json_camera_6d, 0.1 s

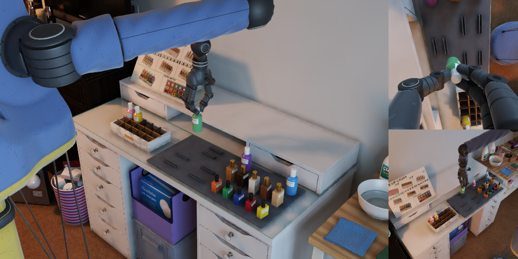R 16 -87 1901, -3 88 48, -81 26 -53, 8, tips 0 -15 176, 15 15 178, -15 15 178. Base. Camera 1136, -1 -86 -51
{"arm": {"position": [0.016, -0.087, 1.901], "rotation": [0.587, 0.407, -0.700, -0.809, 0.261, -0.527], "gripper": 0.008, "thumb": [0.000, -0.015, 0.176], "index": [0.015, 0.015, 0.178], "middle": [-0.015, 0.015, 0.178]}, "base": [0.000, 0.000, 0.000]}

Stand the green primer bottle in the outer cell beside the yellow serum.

{"arm": {"position": [-0.028, -0.098, 1.933], "rotation": [0.589, 0.410, -0.696, -0.807, 0.260, -0.530], "gripper": 0.000, "thumb": [0.000, -0.005, 0.172], "index": [0.015, 0.006, 0.175], "middle": [-0.015, 0.007, 0.175]}, "base": [0.000, 0.000, 0.000]}
